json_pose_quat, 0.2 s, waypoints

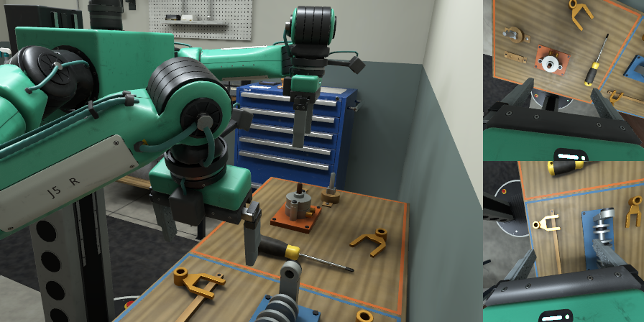R 461 -381 140, -1 31 -95, 100 -8 -4, 110. L 534 -41 216, 0 0 -100, 0 -100 0, 110. Base. Camera 615 -777 398, -26 91 -32, 96 29 4
{"right": {"position": [0.461, -0.381, 0.140], "rotation": [0.120, -0.728, -0.667, -0.102], "gripper": 0.110}, "left": {"position": [0.534, -0.041, 0.216], "rotation": [0.002, -1.000, 0.000, 0.000], "gripper": 0.110}, "base": [0.000, 0.000, 0.000]}

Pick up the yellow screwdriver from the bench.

{"right": {"position": [0.470, -0.342, 0.142], "rotation": [0.113, -0.640, -0.751, -0.114]}, "left": {"position": [0.534, -0.042, 0.216]}}
